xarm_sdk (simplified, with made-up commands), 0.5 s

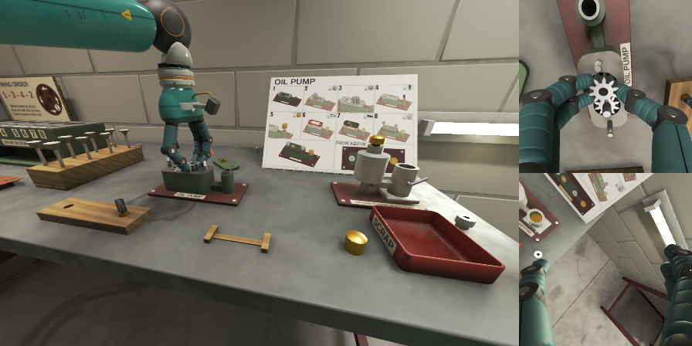R 475 -409 1134, 53 -20 -82, 52 -70 50, 126, tips 0 -75 146, 12 74 147, -12 74 147. L 559 143 893, 1 -1 -100, -91 41 -2, 23, tips 0 20 145, 12 -21 146, -12 -20 146. Base. Camera 198 -1 1021, 92 -1 -39, -2 -100 0
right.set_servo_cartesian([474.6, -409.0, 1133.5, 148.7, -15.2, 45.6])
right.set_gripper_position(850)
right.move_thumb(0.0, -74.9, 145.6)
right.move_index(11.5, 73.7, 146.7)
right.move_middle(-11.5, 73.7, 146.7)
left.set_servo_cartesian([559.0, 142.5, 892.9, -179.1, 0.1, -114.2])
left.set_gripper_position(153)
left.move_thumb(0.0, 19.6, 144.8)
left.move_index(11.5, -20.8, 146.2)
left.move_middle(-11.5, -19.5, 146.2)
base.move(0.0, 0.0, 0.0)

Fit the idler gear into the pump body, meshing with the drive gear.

right.set_servo_cartesian([474.8, -409.2, 1133.4, 148.7, -15.2, 45.6])
right.move_index(11.5, 73.6, 146.8)
right.move_middle(-11.5, 73.6, 146.8)
left.set_servo_cartesian([558.9, 142.4, 893.4, -179.1, 0.0, -114.2])
left.set_gripper_position(214)
left.move_thumb(0.0, 23.2, 145.3)
left.move_index(11.5, -24.9, 146.7)
left.move_middle(-11.5, -23.8, 146.6)
